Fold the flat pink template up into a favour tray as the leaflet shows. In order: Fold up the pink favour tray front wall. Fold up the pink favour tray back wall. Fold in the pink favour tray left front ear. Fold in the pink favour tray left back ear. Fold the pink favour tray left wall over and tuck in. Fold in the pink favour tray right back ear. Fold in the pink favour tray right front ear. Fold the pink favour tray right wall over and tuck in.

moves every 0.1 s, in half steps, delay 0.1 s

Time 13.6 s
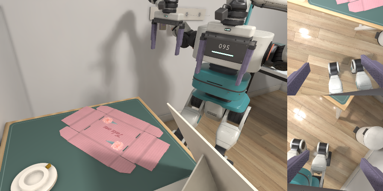C529 R528556467500600500422500563128e514494541 L565557391500600500422500562128e639501381

hold
B503500500
B512500501
B525500502
B537500503
B547500504
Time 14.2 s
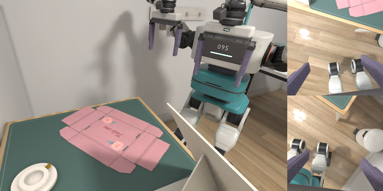C529 R524556461499600499422500562128e511494537 L561556385500600500422500562128e636501377

B555500505
B560501506
B562501506
B562500506
B560500505
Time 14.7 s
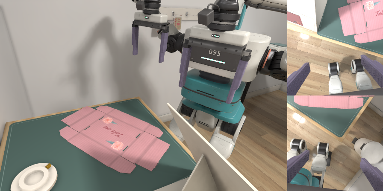C529 R505556434500600500421500561128e491494511 L544557359500600500420500561128e619501353

B556500505
B549500504
B539500504
B528500503
B517500501
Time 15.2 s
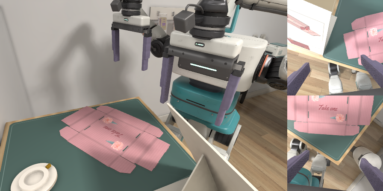C529 R488557411500600500420500559128e473494486 L529557336500600500419500559128e604501331

hold
hold
hold
hold
hold
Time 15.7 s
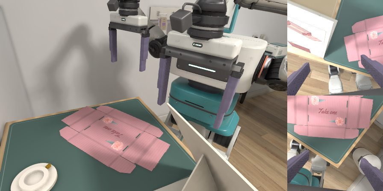C529 R487556409500600500420500559128e470494482 L528557334500600500419500559128e601501327

hold
R497512492501514494460 L481508515506486501460
R491524484501528487460 L465516530511470502460
R489528481501534484460 L455520534513466501460
R492528481502534486500 L456518535514466500460
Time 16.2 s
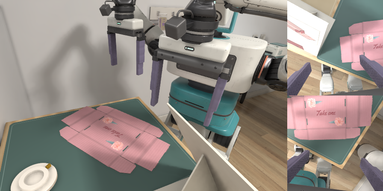C529 R486560407506600500429504570128e469495481 L522559338499600505412496547111e598502328

R495528482501534487500 L458520534514466502460
R495528482500534486460 L458520534514466502460
R495528482500534486480 L458518534514466502460e476504507
R496530483502534486500 L457518533514466502460e479504508
R499532484502534486500 L457520533514466502460e479508505
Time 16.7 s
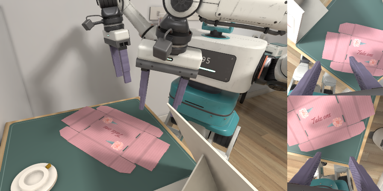C529 R484568402519598497456511589070e466497478 L511564348494598517401492515061e590504329

R500532486501534487500 L457524533514466502460e481510504
R500532486500532486500 L458526531514466502460
R502532486500532486500 L462528529514466502460
R502532486502534486500 L462532526514466502477
R504532488502534486500 L464534525514468502500
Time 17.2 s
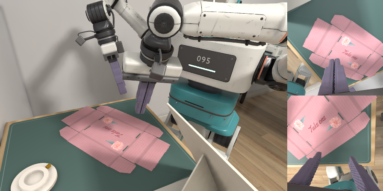C529 R484577398531595491488514598070e463501478 L499571356485595527402490481000e584507330

R505532489501534487500 L466536524514468502500
R505534489501534487500 L467540523513466501500
R506532491500534486500 L470542521513466501500
R508532490501534484500 L472544519514466502500
R508532490502532486500 L474546516514466502500e499508496
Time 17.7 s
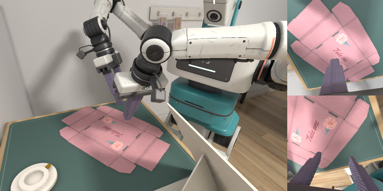C529 R486586395539590480523511597070e460505480 L490582363475591532414494450000e581512329

R509534491501532487500 L476548512514466502500
R507534493501534487500 L479550512512468504500
R507532493501532487500 L481554511511472502500
R509536491501520492500 L486554508506482501500
R510540493499508496500 L490550507
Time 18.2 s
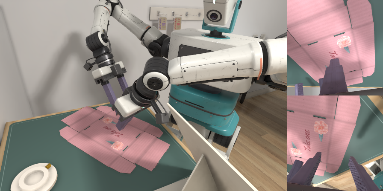C529 R488595392543585469552505585070e458509482 L484597366464587534432500427000e579515328

R505526497 L493538505
L498526501
R500500500 L499516498
L500512500
L500510500
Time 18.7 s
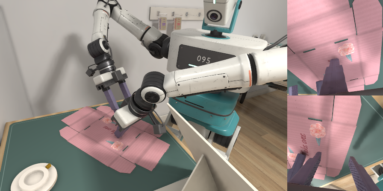C529 R489600391543584468553505585070e457510480 L483604367463587533433500426000e576519328

hold
hold
R498516501e500496490 L500514500
R498530501e496500483 L500516500
R496526498e494504487
R497516495e495504489
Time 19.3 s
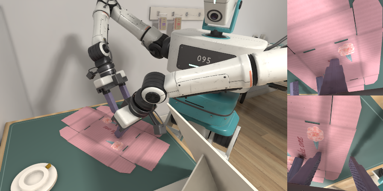C529 R489604392543585468553505585070e457510479 L483604367462586533433499426000e577519328

R495508489e496502488
R493506483e496500483
R492500481e499498491
R495494489497502502500e503498500
R500494500e505500514
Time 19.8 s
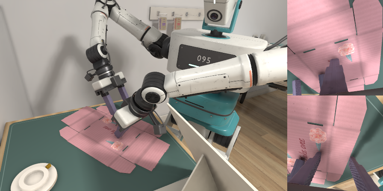C529 R489604390544585470553503585070e455510476 L483604367462586533433499426000e577519328

R502500506
R500508507
R497510500
R496508491
R496506483
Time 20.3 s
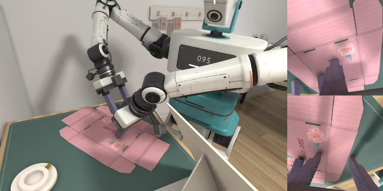C529 R489604391543585469553504585070e456511478 L483604367462586533433499426000e577519328

R495500482
R495492489
R495484489 L501518502
R495478489495502503500
R492474486492502503500
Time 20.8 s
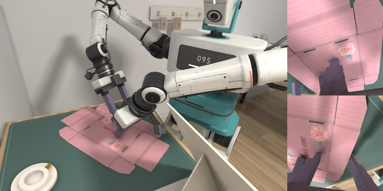C529 R488602389543585469553504585071e456510476 L483604367462586533433499426000e577519328

R490472482492502503500
R488472479492502503500
R486472476491500504500
R481474472489500505500
R477478467491502504500
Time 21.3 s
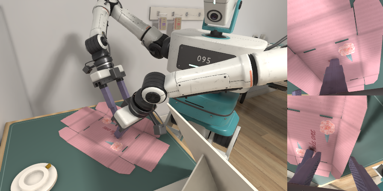C529 R487595386541585465552510585071e457508478 L483604366462586533433499426000e577519328

R474486467
R475496468
R478502469
R478506469500500500500
R478510469502500499500
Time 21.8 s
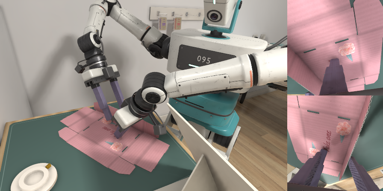C529 R481592378539584463552513584070e456508474 L483604366462586533433499426000e577519328

R479516470
R481524472502502499500
R483530475
R487530482
R491528487
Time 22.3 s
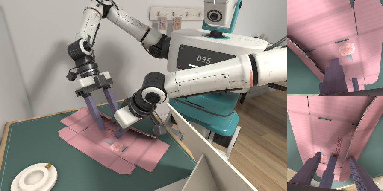C529 R477597371541584465553510584071e454510464 L483604366462586533433499426000e577519328

R493526490
hold
hold
hold
hold
